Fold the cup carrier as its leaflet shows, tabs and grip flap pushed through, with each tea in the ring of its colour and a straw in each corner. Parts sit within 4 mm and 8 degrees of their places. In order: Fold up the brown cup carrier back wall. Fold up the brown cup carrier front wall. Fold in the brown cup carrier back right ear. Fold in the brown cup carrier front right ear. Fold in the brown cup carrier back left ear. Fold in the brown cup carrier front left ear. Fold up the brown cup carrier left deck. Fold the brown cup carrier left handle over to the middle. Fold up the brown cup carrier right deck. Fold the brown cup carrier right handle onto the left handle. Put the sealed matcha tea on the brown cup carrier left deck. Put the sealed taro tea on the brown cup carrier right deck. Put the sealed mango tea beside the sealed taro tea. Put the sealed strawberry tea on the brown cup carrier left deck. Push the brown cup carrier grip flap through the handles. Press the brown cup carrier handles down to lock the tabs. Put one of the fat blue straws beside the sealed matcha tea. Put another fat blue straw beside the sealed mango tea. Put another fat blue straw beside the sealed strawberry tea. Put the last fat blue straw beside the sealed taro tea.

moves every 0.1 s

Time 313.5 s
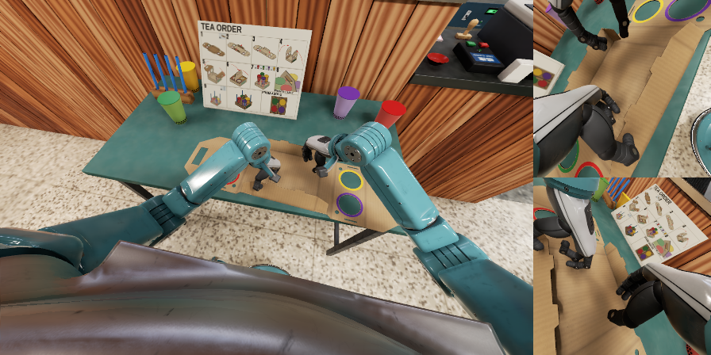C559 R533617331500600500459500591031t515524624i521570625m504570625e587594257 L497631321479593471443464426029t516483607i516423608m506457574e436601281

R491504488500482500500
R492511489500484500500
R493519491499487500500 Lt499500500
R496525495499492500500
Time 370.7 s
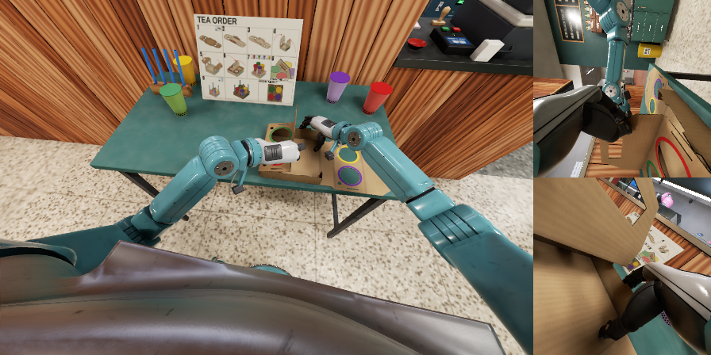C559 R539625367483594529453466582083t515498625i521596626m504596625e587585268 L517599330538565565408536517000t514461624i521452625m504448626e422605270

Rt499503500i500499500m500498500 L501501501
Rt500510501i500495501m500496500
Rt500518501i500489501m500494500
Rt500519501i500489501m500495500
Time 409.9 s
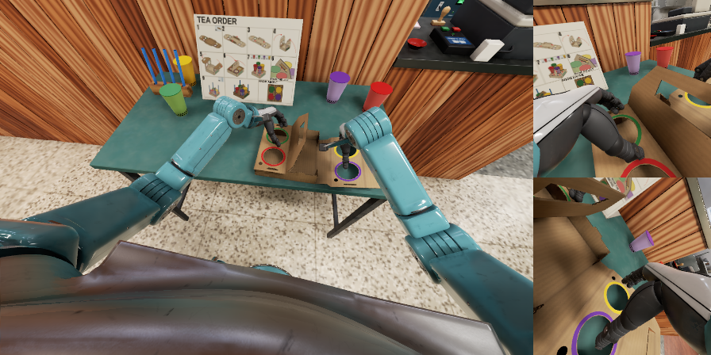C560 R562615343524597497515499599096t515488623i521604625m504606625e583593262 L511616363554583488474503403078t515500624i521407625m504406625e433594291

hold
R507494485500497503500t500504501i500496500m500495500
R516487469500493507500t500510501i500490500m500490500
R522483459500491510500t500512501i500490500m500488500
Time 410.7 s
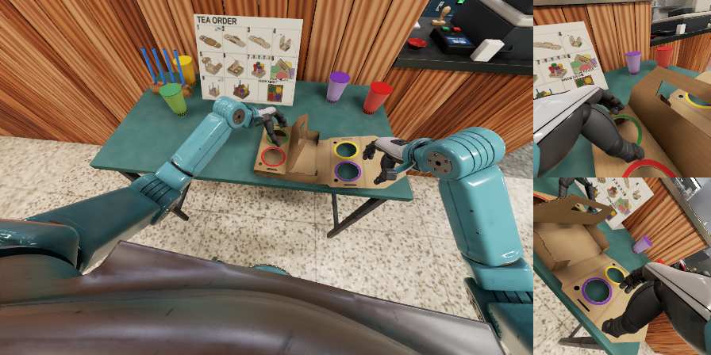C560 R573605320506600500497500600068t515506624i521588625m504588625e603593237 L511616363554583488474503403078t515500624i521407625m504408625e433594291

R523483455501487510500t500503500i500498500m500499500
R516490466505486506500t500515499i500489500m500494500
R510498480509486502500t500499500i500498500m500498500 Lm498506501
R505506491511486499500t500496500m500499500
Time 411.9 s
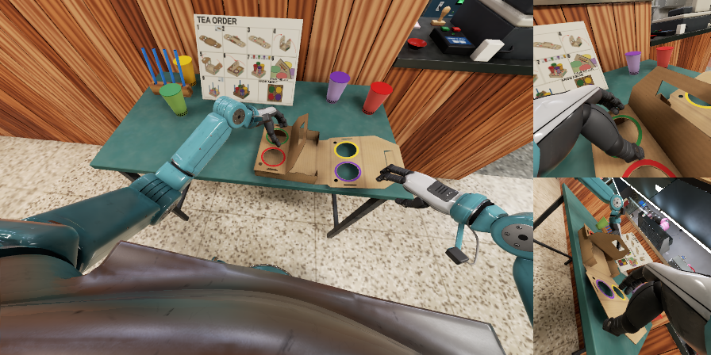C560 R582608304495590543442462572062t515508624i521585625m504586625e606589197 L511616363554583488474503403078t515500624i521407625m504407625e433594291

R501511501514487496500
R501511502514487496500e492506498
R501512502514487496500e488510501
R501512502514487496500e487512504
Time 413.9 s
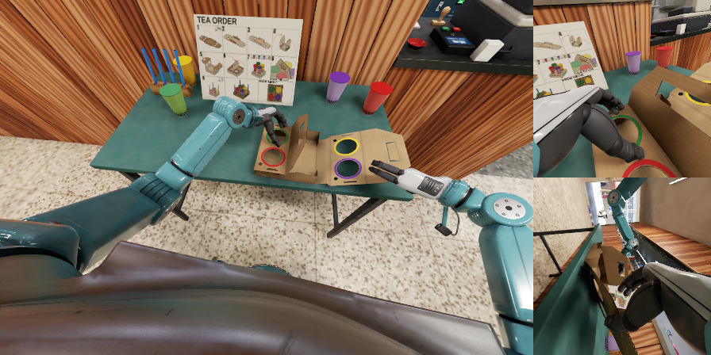C559 R581607319480563575411456513050t515514624i521579625m504579625e602596213 L511616363554583488474503403078t515500624i521407625m504407625e433594291

R479463505499500493500t500504500i500495500m500495500
R477465505499500492500t500504500i500495500m500495500
R474467505499500492500t500504500i500495500m500495500
R471469506499499493500t500504500i500495500m500495500
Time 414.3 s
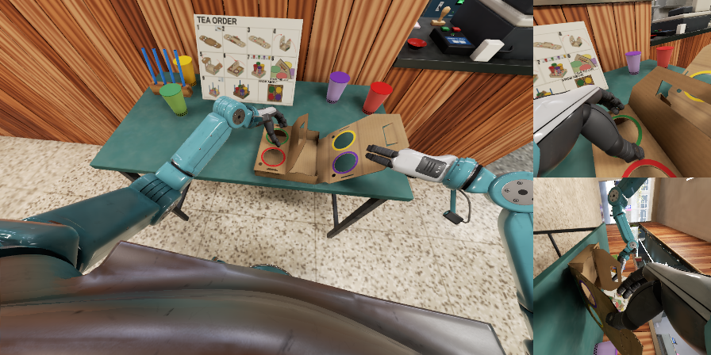C559 R571592321488566574407467514039t516519624i521573625m504573625e609591217 L511616363554583488474503403078t515500624i521407625m504407625e433594291

R468473507498499493500t500504500i500495500m500495500
R466476507498500493500t500504500i500495500m500495500 Lm498501501
R465479507499500493500t499504500i500495500m500495500
R466482506499500493500t499504500i500495500m500495500
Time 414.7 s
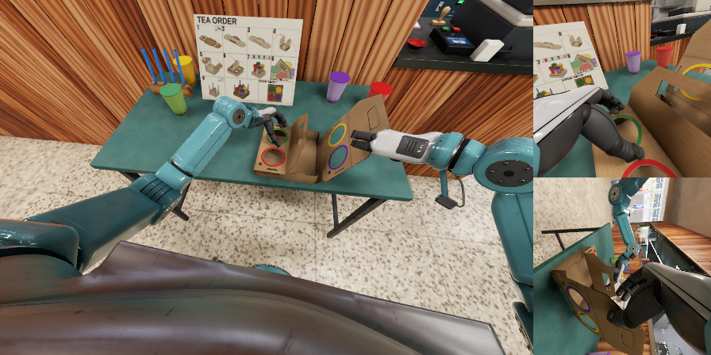C559 R557582323496568573403478514029t515523625i521566625m504567625e611588230 L511616363554584488474503403078t515500624i521407625m504407625e433594291

R473488505499500494500t500505500i500495500m500495500
R481493504499500495500t500505500i500495500m500495500 Lm498500501
R487497503499499496500t500505500i500495500m500495500
R489497502499499496500t500506500i500494500m500495500
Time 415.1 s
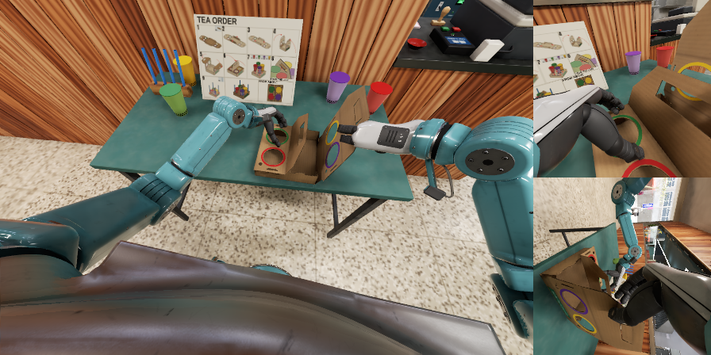C559 R549580325501570572402486514018t515528625i521560626m504560625e608587241 L511616363554584488474503403078t515500624i521407625m504407625e433594291

R489498502499500496500t500506500i500494500m500495500
R490498503499500497500t500506500i500494500m500495500
R494499502t500506500i500494500m500495500
R498500501500500499500t500506500i500495500m500495500
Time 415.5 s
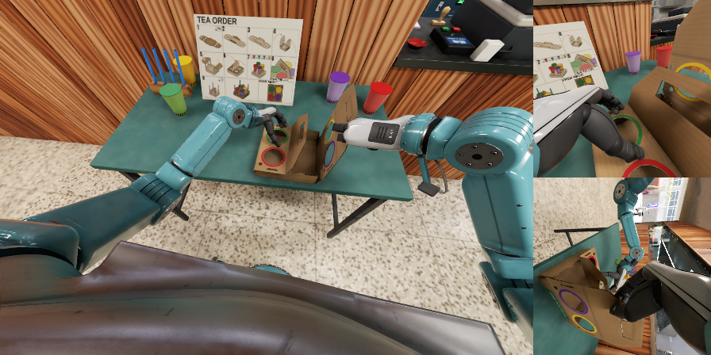C559 R546579325503570571402490515005t516534625i521553626m504554625e606587246 L511616363554583488474503403078t515500624i521407625m504407625e433594291

Rt499507500m500495500
Rt500507499
Rt500508498i500493498m500498499
Rt502522491i498484493m500493496 Lm497499500
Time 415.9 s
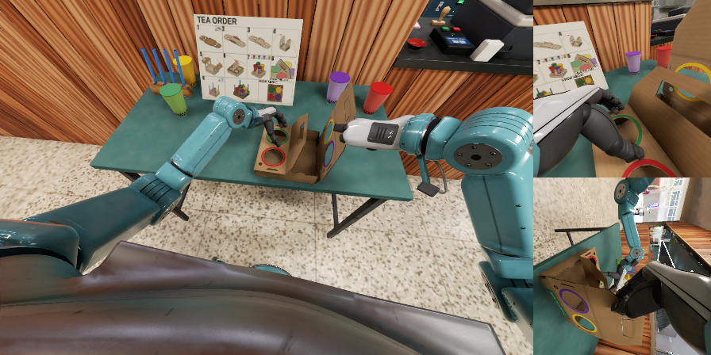C559 R546579325504570571402490515000t515538625i521551626m504552626e606587247 L511616363554583488474503403078t515500624i521407625m504407625e433594291

Rt504534482i497475487m500488493
Rt505538478i498473485m501487492
Rt506538478i500472485m502486492
Rt506538479
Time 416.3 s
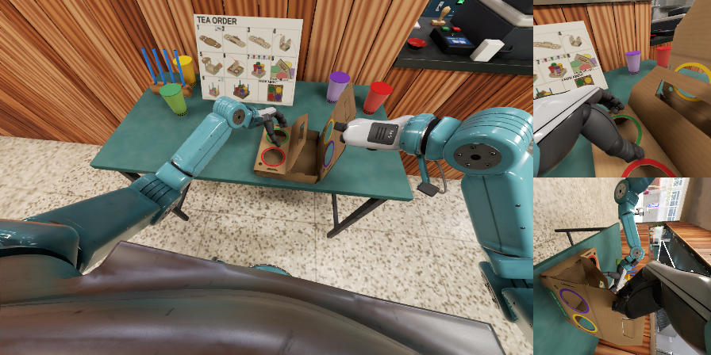C559 R546579325504570571402490515000t515540624i521550625m504551625e606587246 L511616363554583488474503403078t515500624i521407625m504406625e433594291

R498500501500500501500 Lm498500501
R489501503501500506500i497473485
R478502504502500512500 Lm498500502
R473505505502500515500
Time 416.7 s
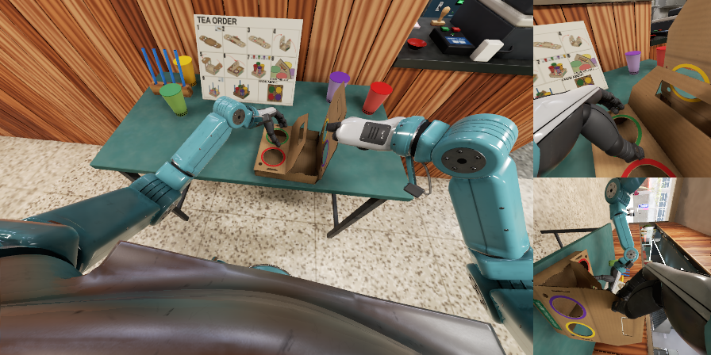C559 R539578326496568573403479514000t515539624i521549625m506551625e603590246 L511616363554583488474503403078t515500624i521407625m504406625e433594291

R472507506502500516500
R475511505502500517500
R480514504502499518500e479521480
R487515503503499518500
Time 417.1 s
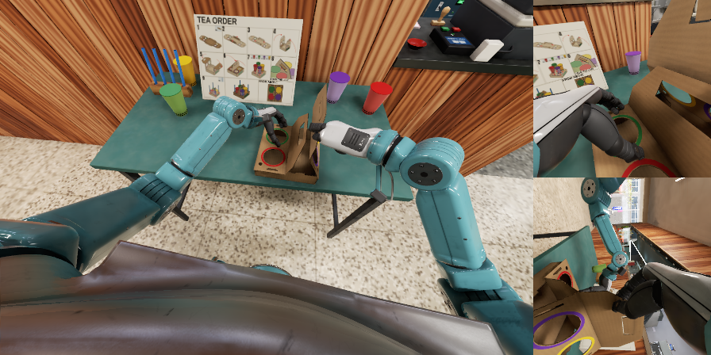C559 R529582328480562576411455513000t514539624i521548625m507552626e594598241 L511616363554583488474503403078t515500624i521407625m504407626e433594291

R493515502503499519500t507538479i497475486m499484491
R498516501503499519500
R500517500503500519500
R500520501503500518500
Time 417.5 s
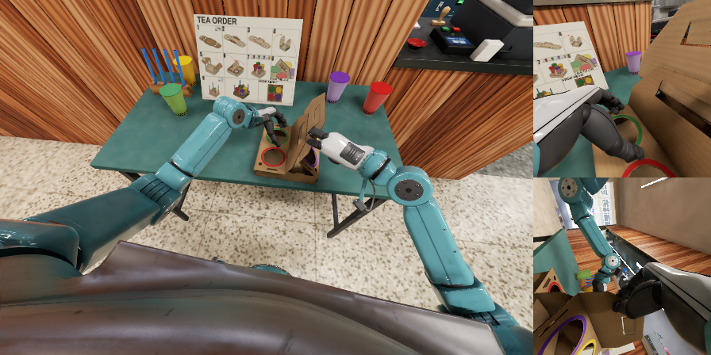C559 R528588328464551578426433510000t513539624i521548625m503552626e592602231 L511616363554583488475503403078t515500624i521407625m504407626e433594291

R498524502503500515500 Lm497499500
R493525503501500506500
R485522504499500495500
R480517504497500488500 L499508499
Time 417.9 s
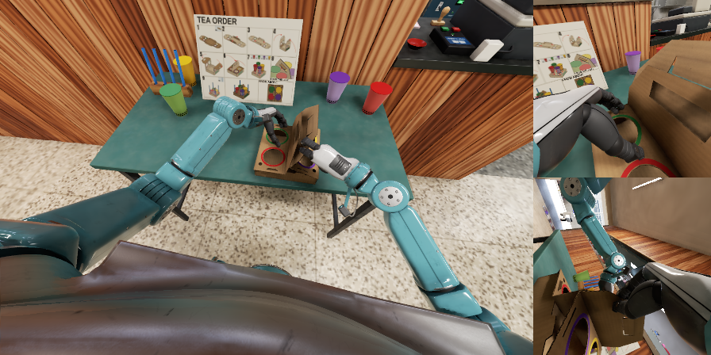C559 R523597329463550579428431509000t514539624i521549625m503552626e589604227 L511616363554583488474503403078t515500624i521407625m504406625e433594291

R481512504497500485500
R489506503498500490500
R496502502
Lm498501501
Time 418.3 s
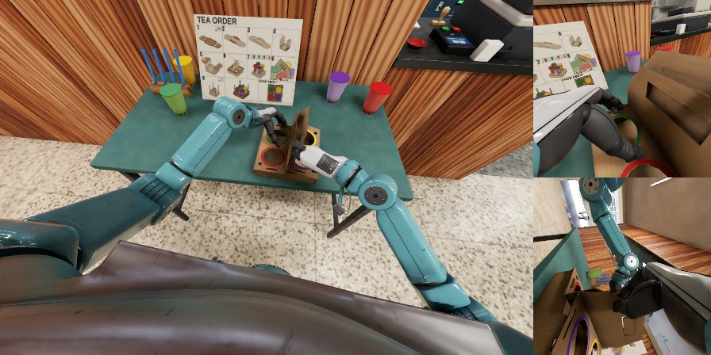C559 R520599330469555577420441511000t513539624i521548625m503552626e587604231 L511616363554583488474503403078t515500624i521407625m504406625e433594291

Rt509538478m503483489
Lm498501502
hold
R499501501500500499500
R495503502499500495500
R492506503498500492500
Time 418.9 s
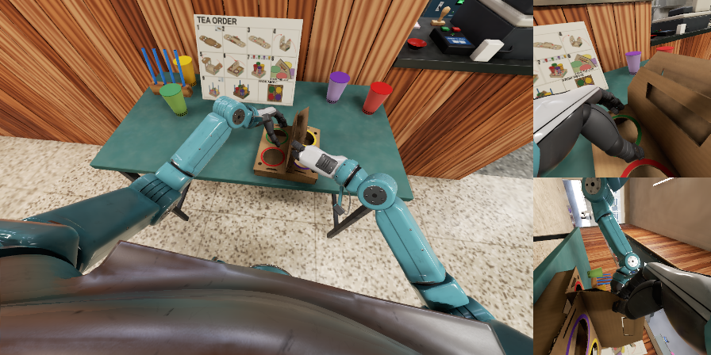C559 R520600330471556577419442511000t514539624i521548625m503552626e586604232 L511616363554583488474503403078t515500624i521407625m504406626e433594291

R491508503498500490500
R493508502498500489500
R496510502498500490500
R498514502497500492500
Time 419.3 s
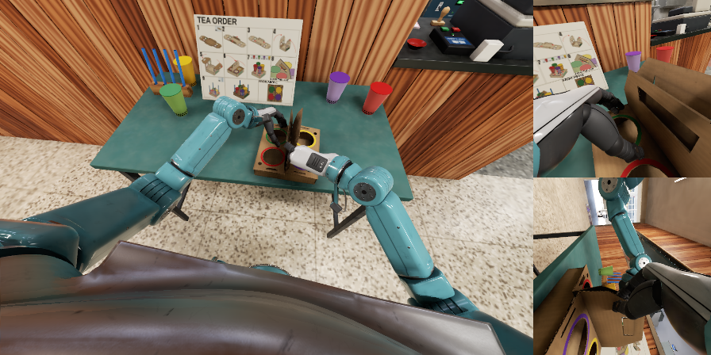C559 R517603331481562576411457513000t514539624i521549625m503552626e582605235 L511616363554584488475503403078t515500624i521407625m504406626e433594291

R500508501498500496500 Lm498501500
R501503501
hold
hold
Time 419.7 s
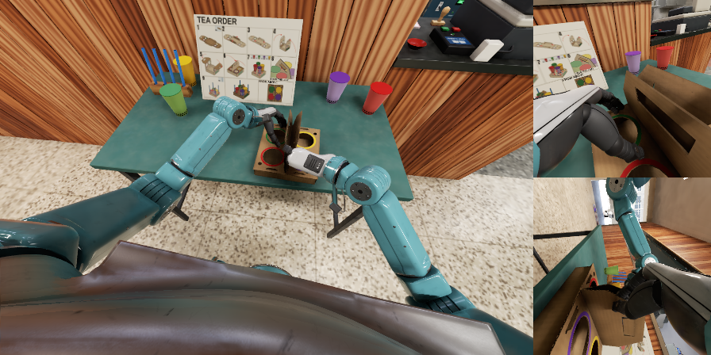C559 R517604331483564575409461514000t514539624i521549625m503551625e581605236 L511616363554583488474503403078t515500624i521407625m504406625e433594291

R507505500500500501500 Lm498502501
R513507499500500502500
R511507499500500502500
R505505500
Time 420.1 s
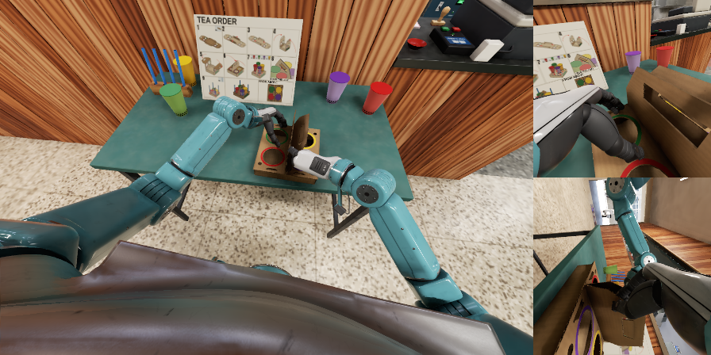C559 R520605330482563575410459513000t515539624i521549625m503550625e585605234 L511616363554583488474503403078t515500624i521407625m504406625e433594291

hold
hold
R499501501499500499500t504520492i499486494m501492496
R497500501499500497500t499500500i500499500m500499500
R495498502499500496500t500499500i501501500m500501500
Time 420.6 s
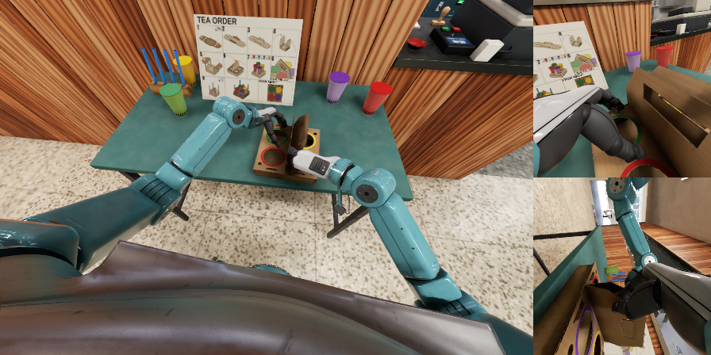C559 R520605330483564575409460513000t514538624i518550625m503550625e584605234 L511616363554583488474503403078t515500624i521407625m504406625e433594291

R495497501500500497500t501499500i502502501m500502500
R496499492500500498500t501499499i501502500m500502499 Lm497503501
R499501481t501498500i501502500m500502500
R501502473t501493500i501512501m500510500
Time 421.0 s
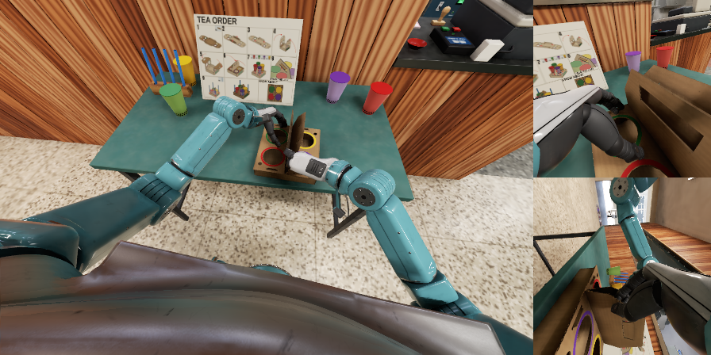C560 R518605326485565575408463513002t515536624i521553626m503554625e583605232 L511616363554583488474503403078t515500624i521407625m504407625e433594291

R503501469t500491500i500515499m501514499 L499506498
R504499467t500495500m501514499 L497498499
R505498470i500504499m501506500 L494489499
R503498482m501499501 L492479500m499502501
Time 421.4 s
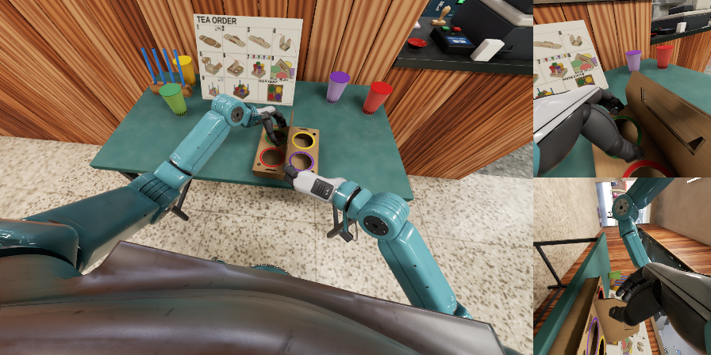C560 R520604312485565575408463513023t515529624i521567625m504568624e587605219 L509614363553584486474501403077t515500624i521407625m502408626e432594291

Ri500498500 L489473499m502499500
R500501500 L480471495m502498499
R500501500m500499500 L471470490m502498499
L470472488
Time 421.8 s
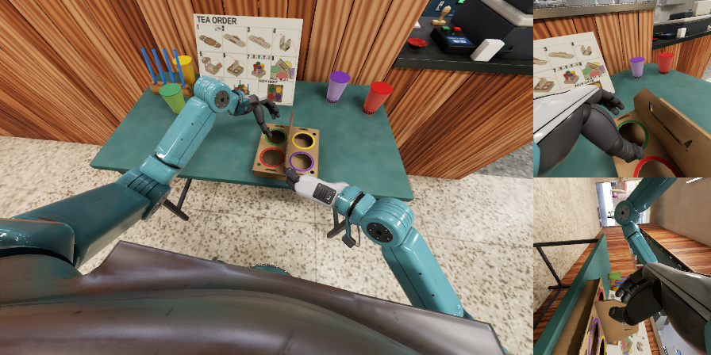C560 R520604311485565575408463513021t515529624i521565625m504565625e587605218 L503603361553584486475500403078t515500624i521407625m503407626e426591292

L474477490
L485487494
hold
L500499500
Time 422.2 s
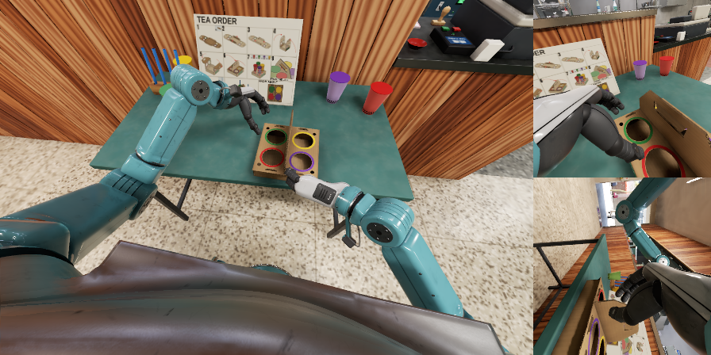C560 R520604311485565575408463513021t515529624i521565625m504565625e588605218 L494595358553584486474500403078t515500624i521407625m504407625e421590292

hold
hold
hold
R511496505496506504500e494502496 L486500507500494500500t500506500i500494500m500495500
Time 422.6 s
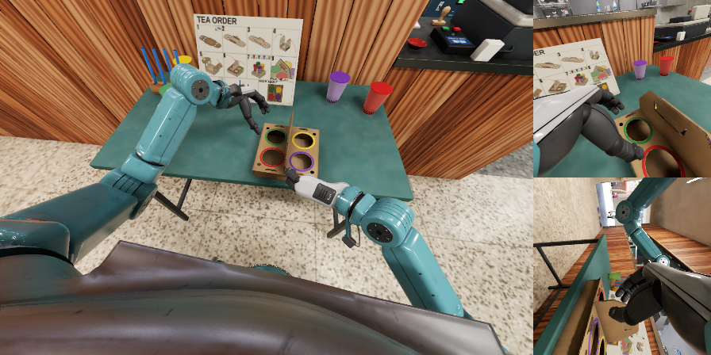C560 R520604311485565574408463514021t515529624i521565625m504565625e587605218 L494595358553584486475500403078t515500624i521407625m504406625e421590292

R522492509493511508500e491503495 L470500514500488500500t500511499i500492500m500489500
R526491511491513509500 L459501519500484500500t500511499i500492500m500488500
R526491511491514509500 L455501521500483501500i500493499
R526491511491515509500 L454500522500482501500
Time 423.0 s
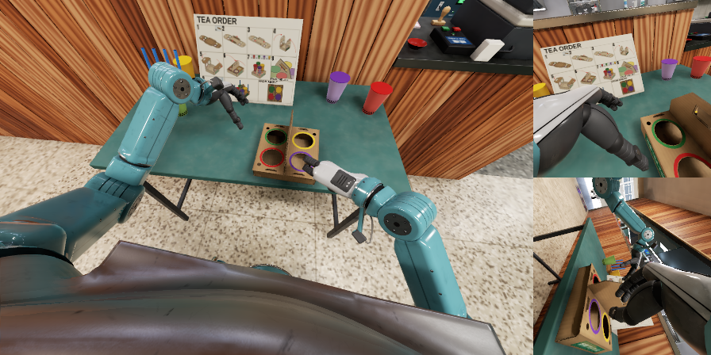C560 R532601315490573568419454537021t515529624i521565625m504565625e584606217 L476595367554584499498500400096t515512623i522395625m504394625e414590289

R525491510492514509500 L454501521500481500500
R524491510492514509500 L454501522500481500500
R524491511491514508500 L454501522500482501500
R524491511491514508500 L454500522500482501500
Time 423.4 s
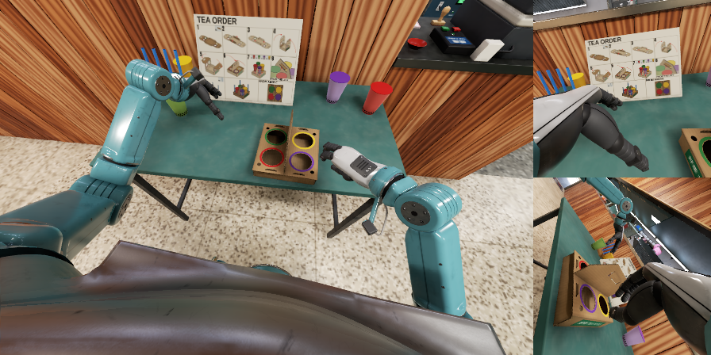C560 R542597320493580560435451558021t515529624i521565625m504565625e580608220 L456595377553584514525500403096t515512623i521396625m504394625e409589288

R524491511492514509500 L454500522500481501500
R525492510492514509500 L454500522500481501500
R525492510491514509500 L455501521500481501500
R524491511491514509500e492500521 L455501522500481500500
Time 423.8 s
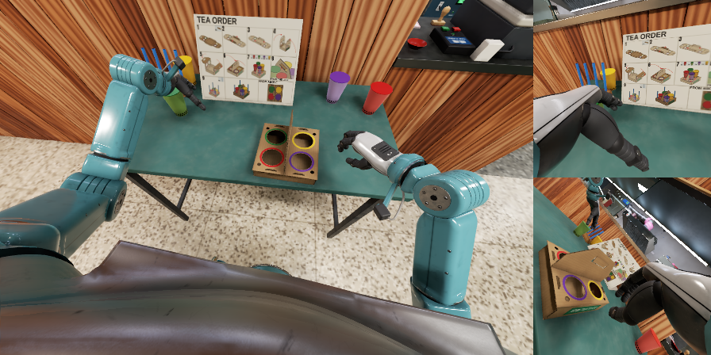C560 R551594323493585552453451574021t515529624i521565625m504565625e578608226 L439596385547584525548500412096t515512623i521396625m504394625e407587289

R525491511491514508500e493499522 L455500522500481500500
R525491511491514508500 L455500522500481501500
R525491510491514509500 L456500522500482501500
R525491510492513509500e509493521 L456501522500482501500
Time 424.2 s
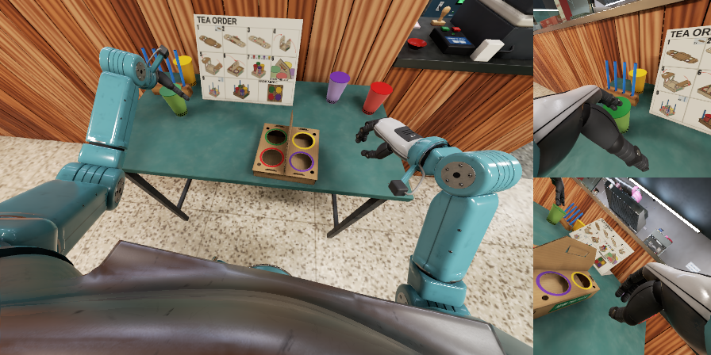C560 R563590328490591540479458588021t515529624i521565625m504565625e576607236 L417596397537585538572499431096t515512623i521396625m504394625e407583293

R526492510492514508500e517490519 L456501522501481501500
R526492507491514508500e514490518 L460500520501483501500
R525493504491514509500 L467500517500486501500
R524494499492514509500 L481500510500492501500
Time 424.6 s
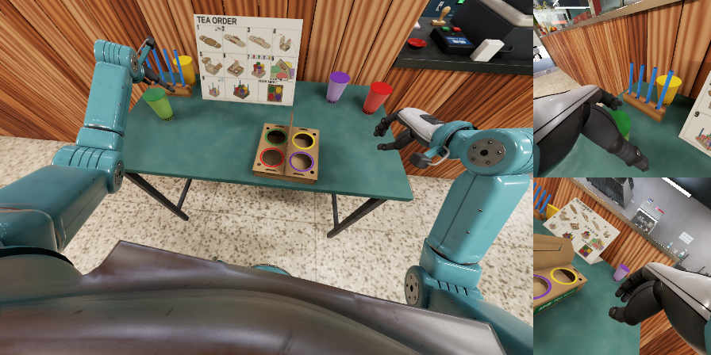C560 R574587330485594531503469595021t515529624i521565625m504565625e581603244 L401596405527585545586499449096t515512623i521396625m504394625e409577299

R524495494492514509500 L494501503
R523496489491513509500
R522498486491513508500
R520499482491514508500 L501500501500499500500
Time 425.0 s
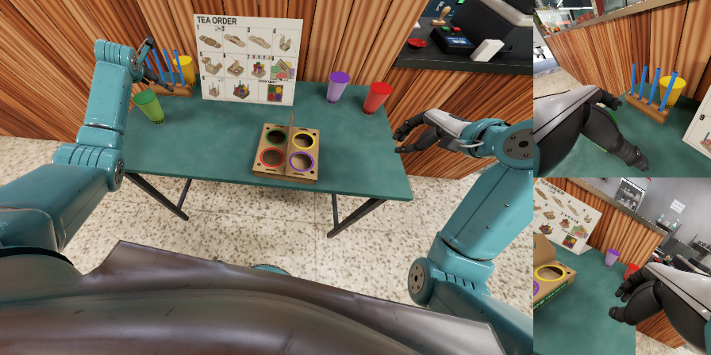C560 R583586324478595523525483595021t515529624i521565625m504565625e583601247 L400596405526585546587500450096t515512623i521396625m504394625e409576300

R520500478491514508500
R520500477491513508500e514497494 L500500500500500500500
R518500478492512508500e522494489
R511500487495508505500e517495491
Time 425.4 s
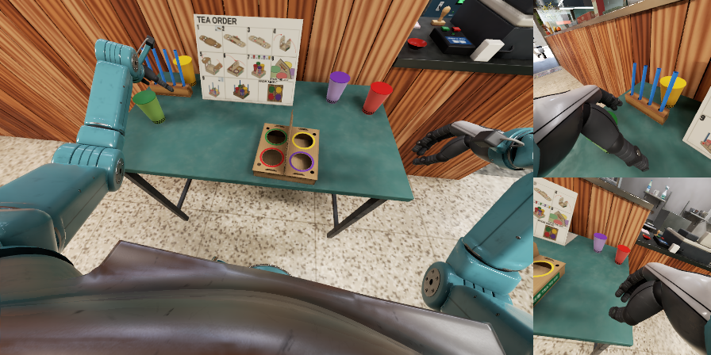C560 R591586315470594516544498590021t515529624i521565625m504565625e588600244 L400596405526585546587500450096t515512623i521396625m504394625e410576300

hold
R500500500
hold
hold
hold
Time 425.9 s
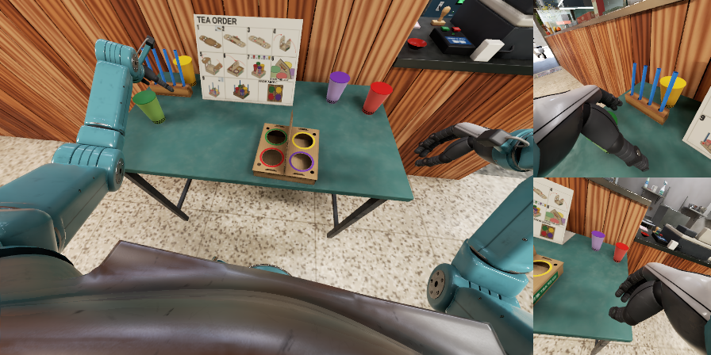C560 R591586315470594516544499590021t515529624i521565625m504565625e590599243 L400596405526585546587500450096t515512623i521396625m504394625e410576300

L488500494
L475500488
L465500482
L461499480
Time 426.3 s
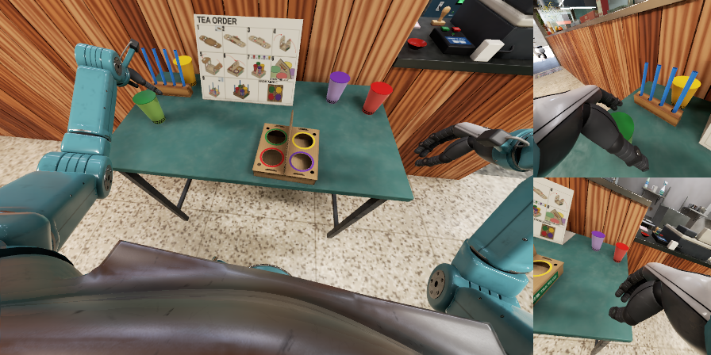C560 R591585315470594516544499590021t515529624i521565625m504565625e590599243 L389596399526585546587500450096t515512623i521396625m504394625e404577296

L463499481
L470500485e480498485
L483500491
L494500497
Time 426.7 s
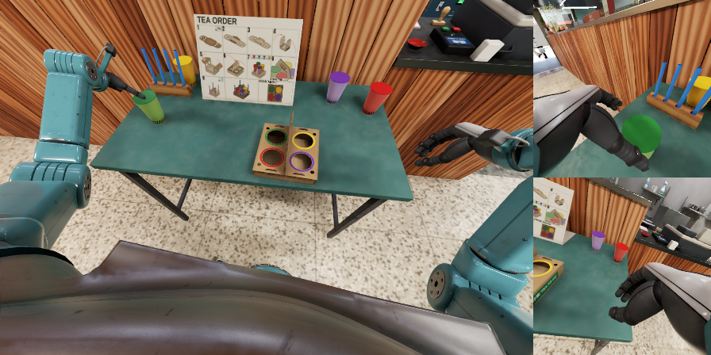C560 R591585315470594516544499590021t515529624i521565625m504565625e590599243 L379596394526585546587500450096t515512623i521396625m504394625e396577290

R500500500
hold
hold
L503508504
L505515508
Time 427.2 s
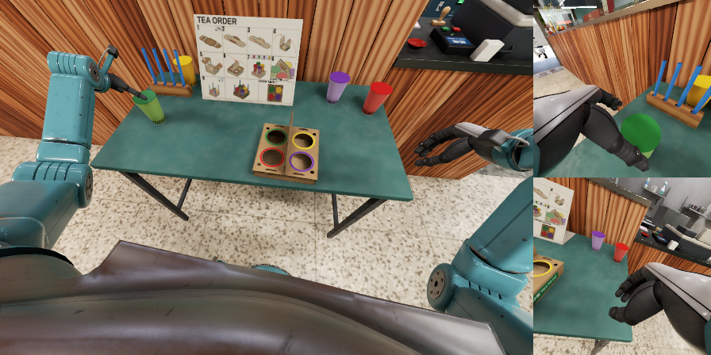C560 R591585315470594516544499590021t515529624i521565625m504565625e590599243 L379598395526585546587500450096t515512623i521396625m504394625e397577290

L506518509
L506516508
L505514507
L504513507
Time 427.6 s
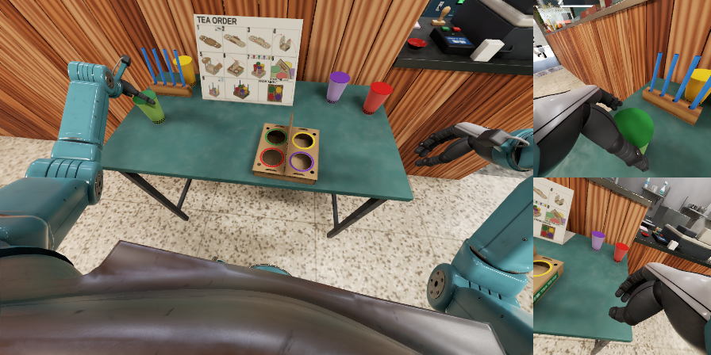C560 R591585315470594516544499590021t515529624i521565625m504565625e590599243 L381604398526585546587500450096t515512623i521396625m504394625e400578292

L504513507
L504512506
L503507504
hold
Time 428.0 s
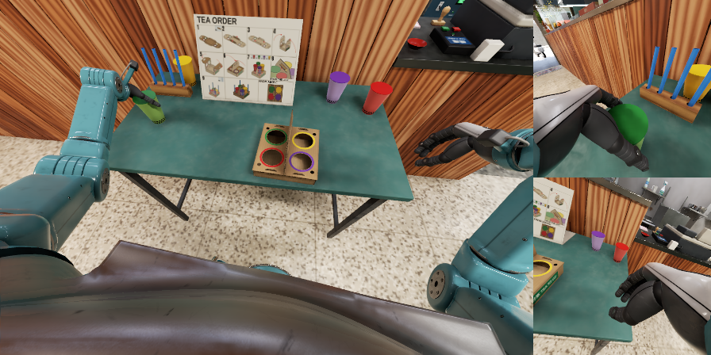C560 R591585315470594516544499590021t515529624i521565625m504565625e590599243 L383609401526585546587500450096t515512623i521396625m504394625e403578294

hold
hold
Lt500490502i500506501m500506500
Lt500485502i500511501m500511500
Lt500485501i500508500m500512500
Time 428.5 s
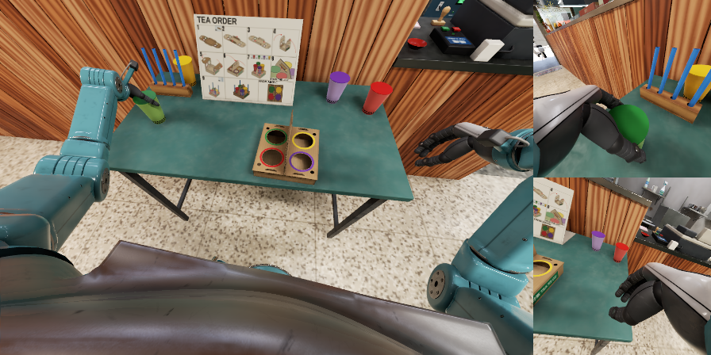C560 R591585315470594516544499590021t515529624i521565625m504565625e590599243 L383609401526585546587500450083t516501625i521405627m504402625e403578294

Lt500495500i500494498m500512500
Lt499506500m500512500
Lt500488501i499509501m500502500
Lt501468498i499525502m500504500
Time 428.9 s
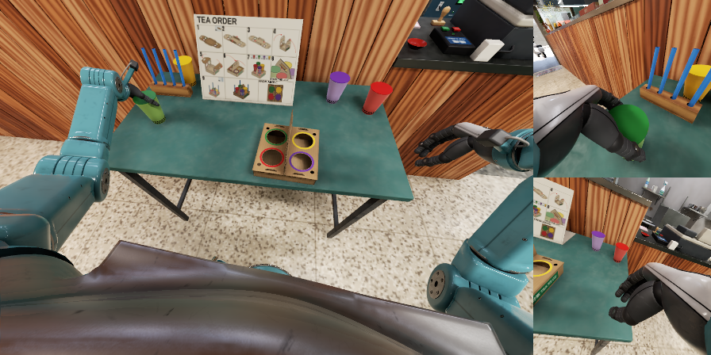C560 R591585315470594516544499590021t515529624i521565625m504565625e590599243 L383609401526585546587500450076t516498626i521405626m504409626e403578294

Lt502453493i499532500m500508499
L499501500t502462494m500513499
Lt502462493i499527499m500515498
hold
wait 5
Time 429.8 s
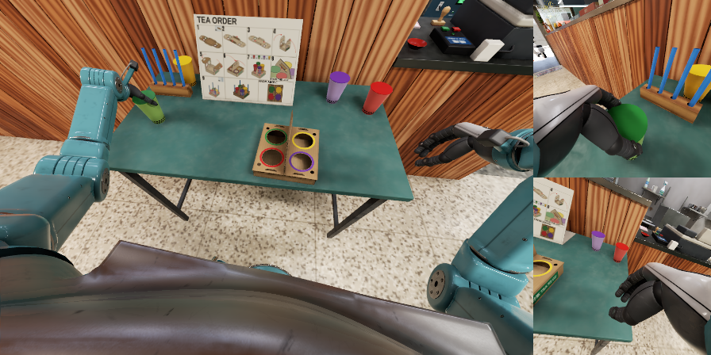C560 R591585315470594516544499590021t515529624i521565625m504565625e590599243 L383609401526585546587500450070t515494625i521409626m504410625e403578294

L501494500
L503482499
L513475497501502499500
L530477491501506499500
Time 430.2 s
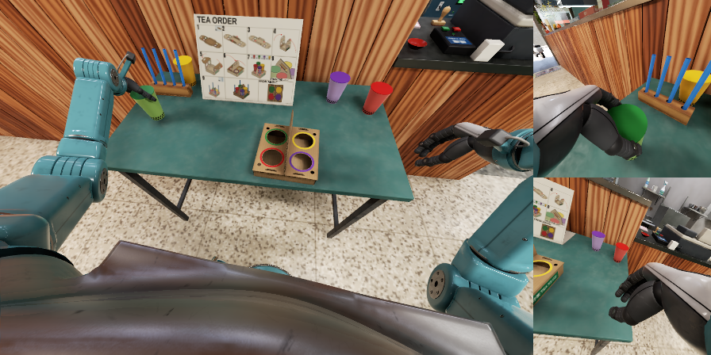C560 R591585315470594516544499590021t515529624i521565625m504565625e590599243 L387602400528585546586500448070t514494625i521409626m504410625e402578294

L544485487500508499500
L550489485500509498500
L552491485500510498500t504461493i500524499e503513490
L552492484500510498500e504511492
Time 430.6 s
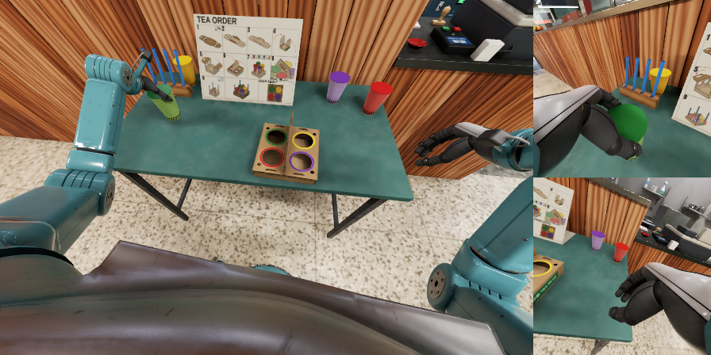C560 R591585315470594516544499590021t515529624i521565625m504565625e590599243 L408598393535584542578499438070t514494625i521409626m504410625e403584289

L552492484500509497500e507510494
L552492485500510497500
L553492485500510498500
L552492485501510498500
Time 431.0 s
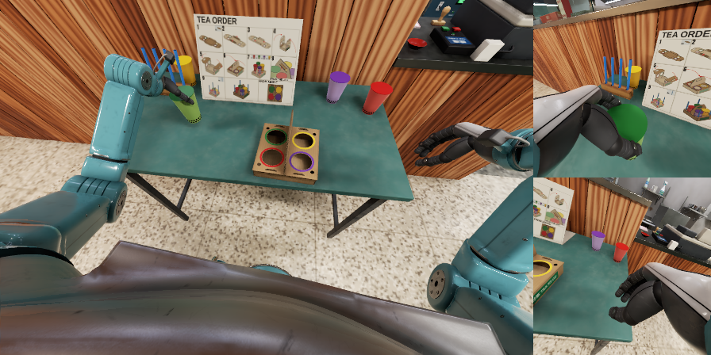C560 R591585315470594516544499590021t515529624i521565625m504565625e590599243 L430595386543583537569497427070t514494625i521409626m504410625e407588288

L552492485501510498500
L552492485500509498500
L552492485500509498500
L551492485500510498500t505461493i499524499
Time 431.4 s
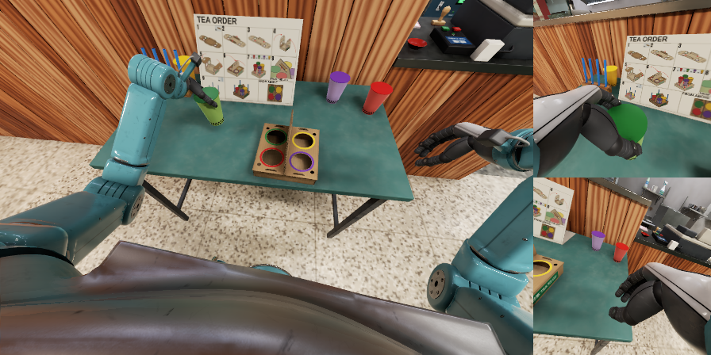C560 R591585315470594516544499590021t515529624i521565625m504565625e590599243 L453592380550581531558496419070t514494625i521409626m504410625e415591288

L551492485500510498500e516503505
L552492484500510498500e518502506
L552493485500509498500e521502505
L551494485500509498500e523502505
